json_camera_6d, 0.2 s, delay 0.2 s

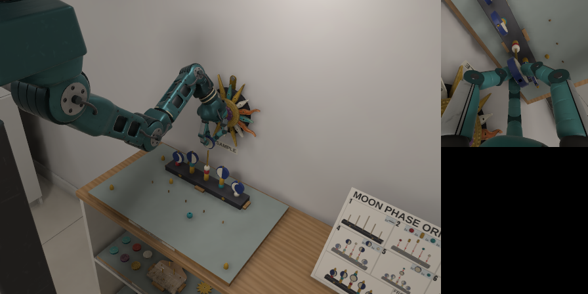R -37 -28 1277, -8 81 58, -99 -11 2, 10, tips 0 -10 150, 17 10 152, -8 5 150. Base. Camera 952, 8 -81 -58
{"arm": {"position": [-0.037, -0.028, 1.277], "rotation": [-0.082, 0.575, -0.814, -0.993, -0.114, 0.019], "gripper": 0.010, "thumb": [0.000, -0.010, 0.150], "index": [0.017, 0.010, 0.152], "middle": [-0.008, 0.005, 0.150]}, "base": [0.000, 0.000, 0.000]}

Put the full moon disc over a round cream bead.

{"arm": {"position": [-0.038, -0.020, 1.284], "rotation": [-0.091, 0.575, -0.813, -0.993, -0.113, 0.031], "gripper": 0.000, "thumb": [0.000, -0.008, 0.149], "index": [0.006, 0.004, 0.147], "middle": [-0.004, 0.002, 0.147]}, "base": [0.000, 0.000, 0.000]}
